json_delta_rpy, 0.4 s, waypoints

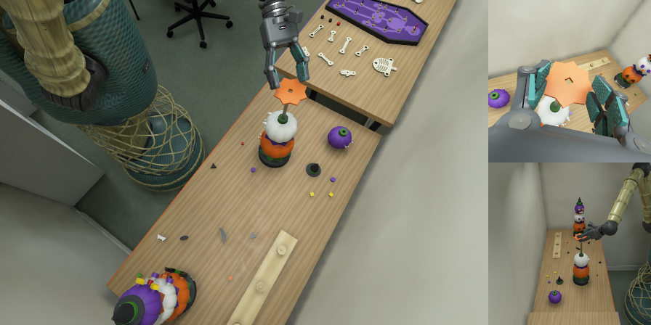R 738 -193 444, 36 -73 -58, -90 -44 0, 67. Base. Camera 695 -649 947, -7 38 -92, 99 15 -1

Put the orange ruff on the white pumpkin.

{"arm": {"position": {"x": 0.0, "y": 11.4, "z": -26.9}, "rotation": {"roll": 0.1, "pitch": 0.0, "yaw": 0.0}, "grip": 0.53}, "base": {"forward": 0.1, "left": 0.0, "turn_left": 0.0}}
